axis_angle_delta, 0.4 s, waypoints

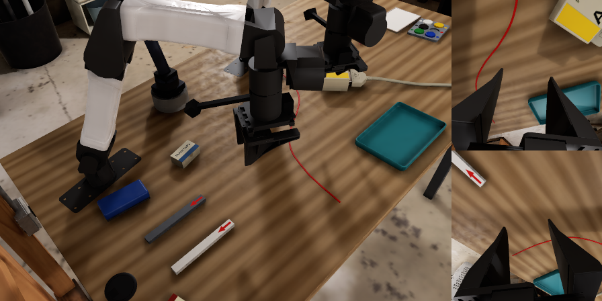R 352 -128 122, 2 0 -100, -77 64 -2, 59. L 354 204 113, 1 0 -100, 67 74 1, 65. Camera 665 -533 661, -46 51 -72, 79 62 -6

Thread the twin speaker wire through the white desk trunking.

right position: 3.0 1.9 -1.4; rotation: -0.01 -0.01 1.00 16.8; gripper: 5.2
left position: 1.8 3.9 0.6; rotation: 0.01 0.02 1.00 16.9; gripper: 6.8
